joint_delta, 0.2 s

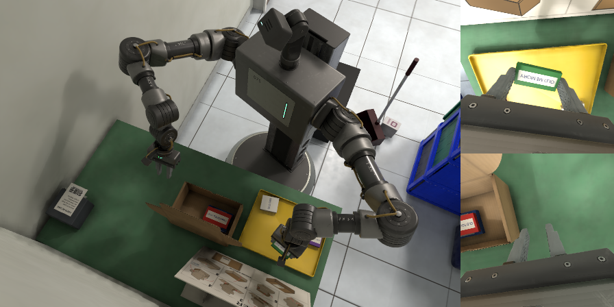R joints 109 22 -103 105 -70 -2 -28, 575 -116 136, 32 13 -94, 37 -93 0, 30. L joints 118 56 -122 120 -72 6 -26, 458 381 80, 8 -3 -100, 6 -100 4, 73. Torso joints 634. Base. Camera 745 413 1310, -31 -31 -90, -70 71 -1

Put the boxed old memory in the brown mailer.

R500501500500500500499500 L504457515559552439424490 B500500500
